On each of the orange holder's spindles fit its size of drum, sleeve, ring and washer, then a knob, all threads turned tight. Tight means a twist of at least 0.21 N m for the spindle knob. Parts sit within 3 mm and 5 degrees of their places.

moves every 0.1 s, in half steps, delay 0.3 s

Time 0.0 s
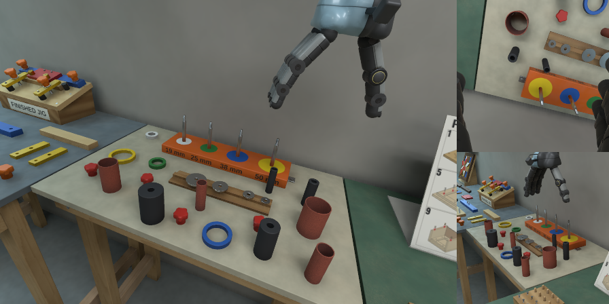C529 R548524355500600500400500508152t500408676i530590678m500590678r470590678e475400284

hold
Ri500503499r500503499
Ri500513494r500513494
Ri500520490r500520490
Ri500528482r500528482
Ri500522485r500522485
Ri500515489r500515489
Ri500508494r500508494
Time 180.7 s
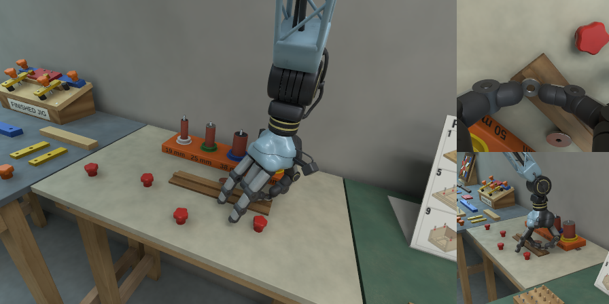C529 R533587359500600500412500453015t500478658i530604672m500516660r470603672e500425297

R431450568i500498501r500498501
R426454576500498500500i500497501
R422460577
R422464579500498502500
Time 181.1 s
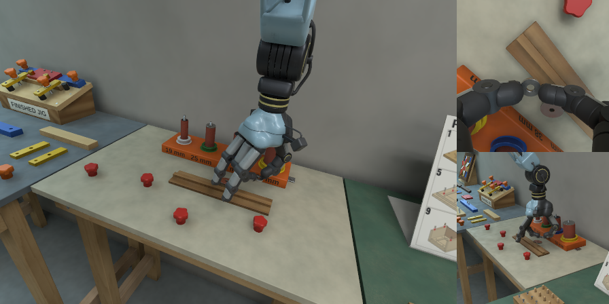C529 R525577367500600500412501453015t500478659i530597675m500516660r470596676e494419298

R422468581
R422470579500498500500
R420470581500498500500
R418472581
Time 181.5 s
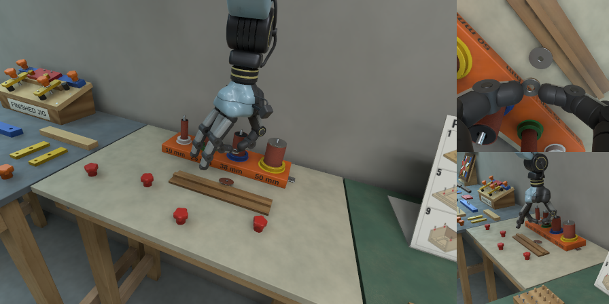C529 R510569382500600500412500452015t500478659i530595676m500516660r470595676e485415306

R420476581500498500500
R422480581
R422482579
R424486578502498500500
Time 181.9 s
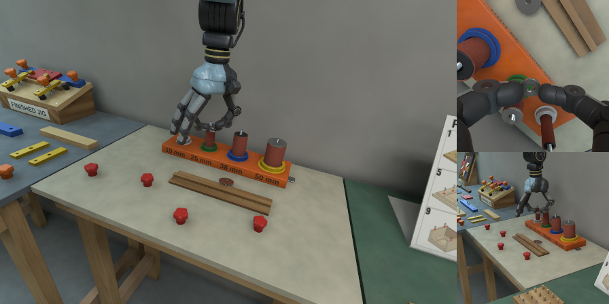C529 R493563398500600500413500451015t500478659i530595676m500516660r470595676e478413315

R434492567
R450502548
R470506529
R488504513
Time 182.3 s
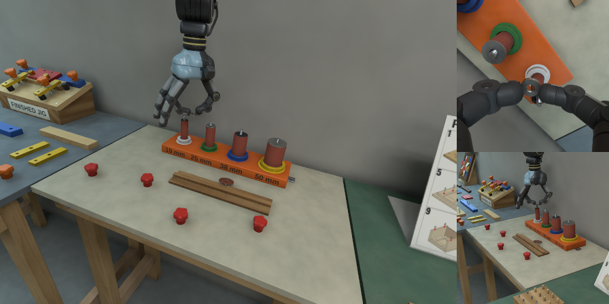C529 R478560414500600500413500450015t500478659i530595676m500516660r470595676e471415325

hold
hold
hold
R498506498
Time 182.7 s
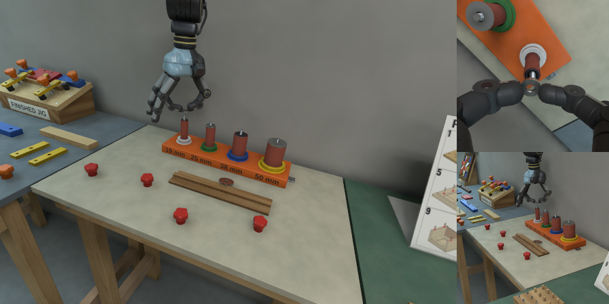C529 R472561420500600500413500450015t500478659i530595676m500516660r470595676e468417330

R497512496
R498518496
R500518498
R500516498
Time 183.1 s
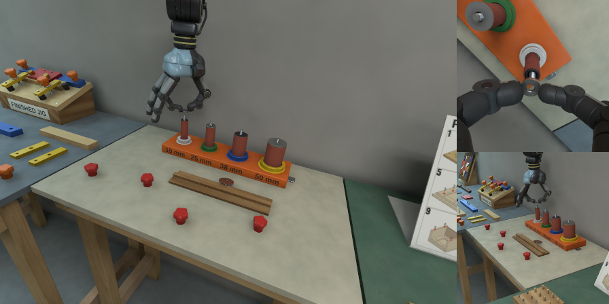C529 R472561419500600500413500450015t500478659i530595676m500516660r470595676e468417330

R500512500
R500508500
hold
hold
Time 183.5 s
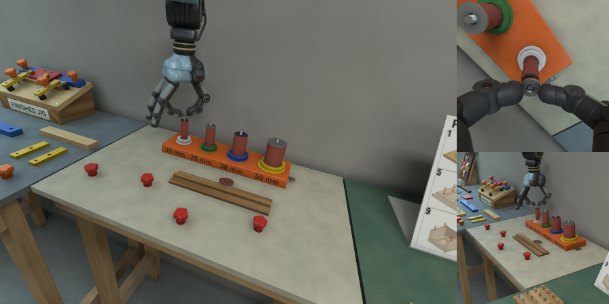C529 R472565419500600500413500450015t500478659i530595676m500516660r470595676e469418331

hold
R500504500
R500512500
R500514500
R500508500t500507496m500490495
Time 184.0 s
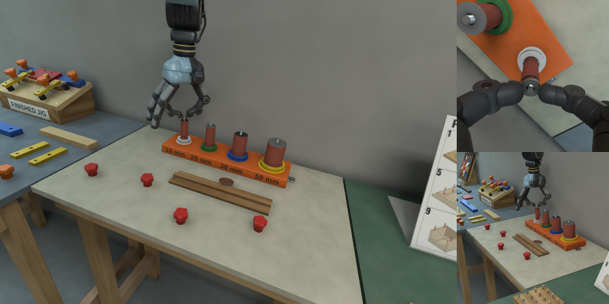C529 R472565419500600500413500450015t500478659i530595676m500516660r470595676e469419332

R500502500t500502499m500497499
Rt500499500m500501500
hold
Rt500498500m500501500
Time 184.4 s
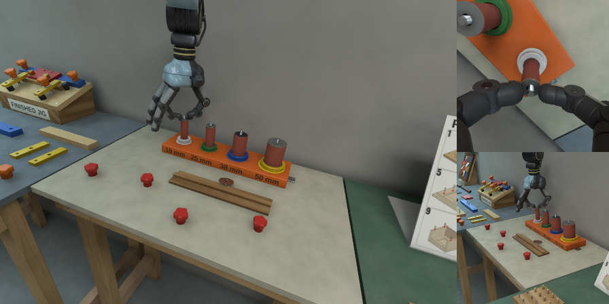C529 R472567419500600500413500450015t500478659i530595676m500516660r470595676e469420333

Rt500498500m500502500
Rt500496500m500504500
Rt500494500i500511494m500508500r500511494
Rt500493500i500517491m500509500r500519489
Rt500496500i500517490r500523486
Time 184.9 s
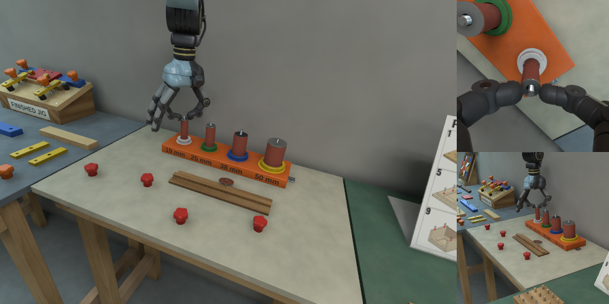C529 R472568419500600500413500450017t500477659i530595676m500517660r470595676e469420333

Ri500516490r500518487
Ri500514490r500512491
Ri500511491r500507494
Rt500501500
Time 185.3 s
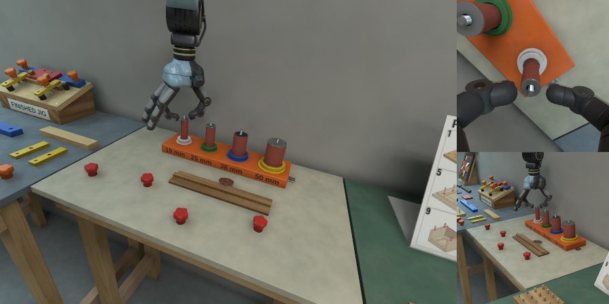C529 R472568419500600500413500450032t500471658i530609669m500525660r470612667e469420333

Ri500502498
Ri500505496r500501499
Ri500505496
Ri500504496
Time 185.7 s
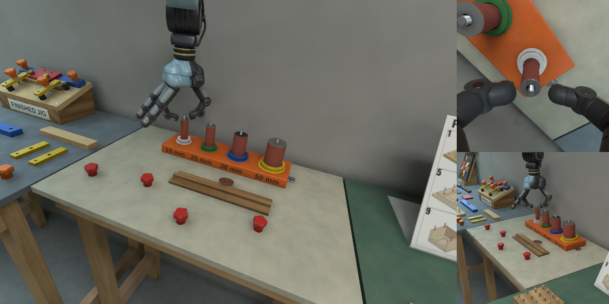C529 R472568419500600500413500450033t500470658i530621660m500527661r470623658e469420333

Ri500501499
Ri500501499
R500490500t500497500i500503497m500503500
R500472500t500493500m500507500
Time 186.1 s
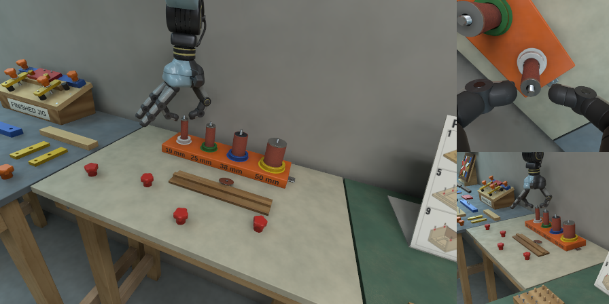C529 R472568419500600500413500450033t500471658i530624658m500527661r470624657e469420333

R507462491498502500500t500492500m500508500
R521464476498508502500
R542478455496516502500
R560490435494520503500m500501500
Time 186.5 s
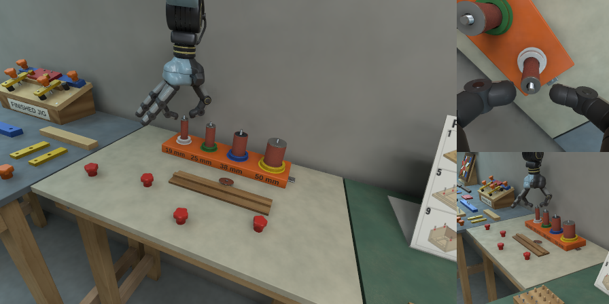C529 R472565419500600500413500450037t500469658i530622659m500529661r470624657e469419332

R570504422494524503500
R572514418494524503500
R572522420494524503500
R572528422492524503500
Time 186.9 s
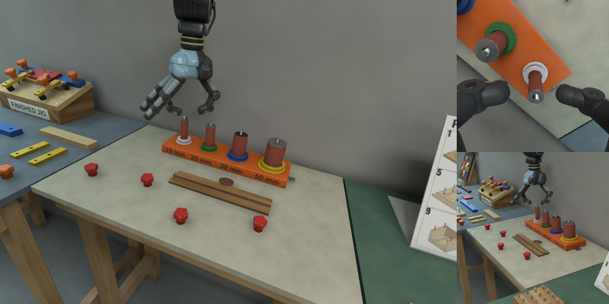C529 R480560411499600498409499458048t500463658i530622659m500535661r470624657e470415325

R570538422492526503500
R567544425494526503500
R561554431494524503500
R553564442494522503500
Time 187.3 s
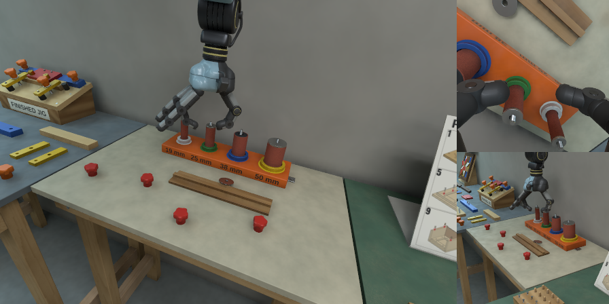C529 R494564395496600494404495474049t500463658i530622659m500535661r470624657e476414318

R539566458496520502500
R521556476498516502500
R507536489498510500500i500504496
R502516498
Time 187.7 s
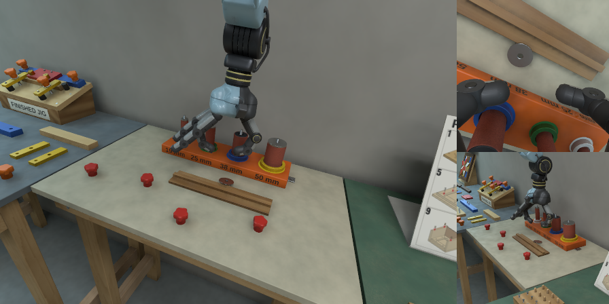C529 R507575381492599490401491491049t500463658i530622659m500535661r470624657e485419315

hold
hold
R500500500
R500504500
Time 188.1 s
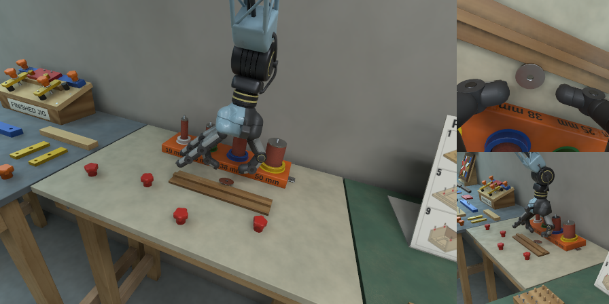C529 R509583378491599489400490500049t500463658i530622659m500535661r470624657e488424317

R498514502
R496526502
R498536502
R500534500
